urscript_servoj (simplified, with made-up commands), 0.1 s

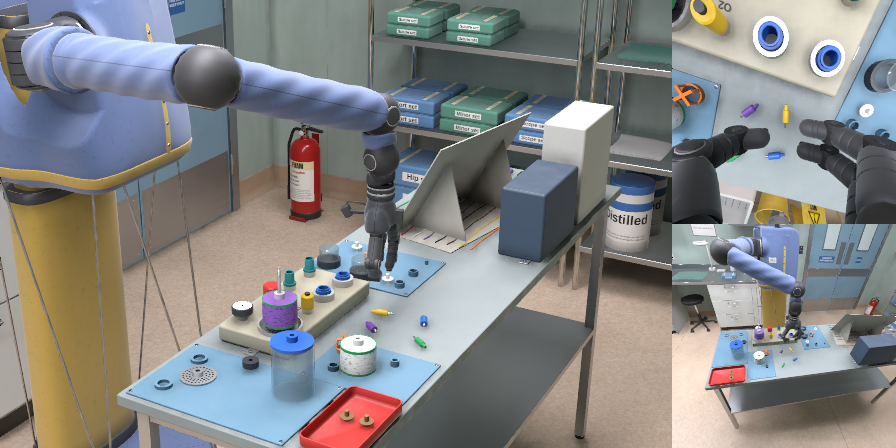R joints 97 17 -112 92 -70 6 60, 786 3 64, 0 0 -100, -26 97 0, 32, tips 0 -28 158, 15 27 160, -15 27 160. Torso joints 796. Base. Camera 1767 -1875 1052, -46 80 -38, 87 50 0
servoj([1.6997, 0.2932, -1.9579, 1.6100, -1.2178, 0.1022, 1.0504])
rq_move(201)
set_thumb([0.000, -0.028, 0.158])
set_index([0.015, 0.027, 0.160])
set_middle([-0.015, 0.027, 0.160])
set_torso([0.796])
set_base([0.000, 0.000, 0.0000])

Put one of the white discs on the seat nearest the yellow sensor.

servoj([1.6830, 0.2140, -1.9411, 1.6024, -1.2222, 0.0916, 1.0884])
set_index([0.015, 0.026, 0.160])
set_middle([-0.015, 0.026, 0.160])
set_base([0.000, 0.000, -0.0001])
